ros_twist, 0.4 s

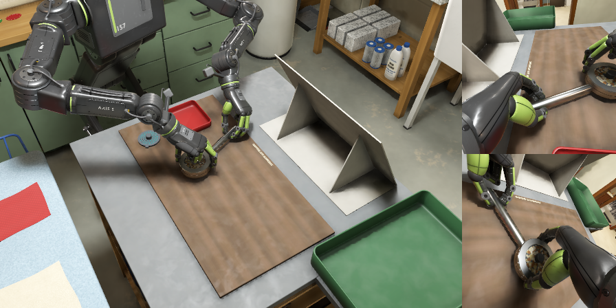R 570 -174 47, 0 -1 -100, 82 57 -1, 84, tips 14 -2 124, 24 96 126, 6 97 125, -10 43 56, -22 42 51. L 551 -9 29, 5 -50 -87, -99 -11 0, 16, tips 16 -32 124, 23 -63 125, 6 -64 125, -10 -43 56, -22 -42 51. Base. Camera 1243 -719 1001, -47 49 -73, 72 69 0

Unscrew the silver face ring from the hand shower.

right_twist: {linear: {x: 0.001, y: 0.002, z: 0.003}, angular: {x: 0.01, y: 0.02, z: 1.30}}
right_gripper: {position: 0.069}
right_thumb: {thumb_x: 0.004, thumb_y: -0.003, thumb_z: 0.000}
right_index: {index_x: 0.000, index_y: 0.000, index_z: 0.000}
right_middle: {middle_x: 0.000, middle_y: 0.000, middle_z: 0.000}
right_ring: {ring_x: 0.000, ring_y: 0.000, ring_z: 0.000}
right_little: {little_x: 0.000, little_y: 0.000, little_z: 0.000}
left_twist: {linear: {x: 0.000, y: -0.001, z: 0.000}, angular: {x: 0.00, y: 0.00, z: 0.00}}
left_gripper: {position: 0.002}
left_thumb: {thumb_x: 0.000, thumb_y: 0.000, thumb_z: 0.000}
left_index: {index_x: 0.000, index_y: 0.000, index_z: 0.000}
left_middle: {middle_x: 0.000, middle_y: 0.000, middle_z: 0.000}
left_ring: {ring_x: 0.000, ring_y: 0.000, ring_z: 0.000}
left_little: {little_x: 0.000, little_y: 0.000, little_z: 0.000}
cmd_vel: {linear: {x: 0.000, y: 0.000}, angular: {z: 0.000}}
